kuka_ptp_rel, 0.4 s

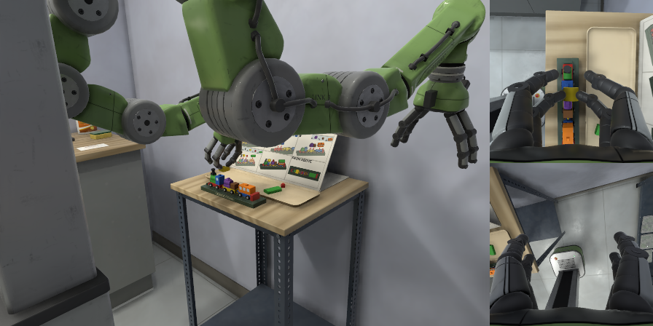R joints 13 12 60 48 126 150 -150, 591 -288 205, 14 9 -99, -19 -97 -12, 126, tips 18 -74 147, 18 74 147, -18 74 147, -18 -74 147. L joints -5 -24 76 53 104 132 -52, 474 277 103, 2 45 -89, 100 -2 1, 37, tips 18 27 147, 18 -27 147, -18 -16 144, -18 16 144. Torso joints 777. Base. Camera -179 -492 389, 67 68 -28, 70 -71 -4

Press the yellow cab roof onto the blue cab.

R: PTP_REL {A1 -0.02, A2 -0.04, A3 0.05, A4 0.01, A5 -0.03, A6 0.02, A7 -0.01}
L: PTP_REL {A1 2.23, A2 -1.21, A3 -0.82, A4 1.79, A5 1.75, A6 -1.69, A7 0.16}
